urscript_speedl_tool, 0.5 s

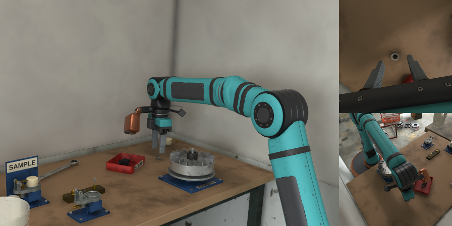R -16 513 1597, 0 100 0, 46 0 -89, 50. Camera 559, 1 23 97, 100 -5 0

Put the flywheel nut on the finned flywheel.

speedl(in_tool([0.000, -0.001, 0.043, 0.00, 0.00, -0.02]), a=5)
rq_move(139)
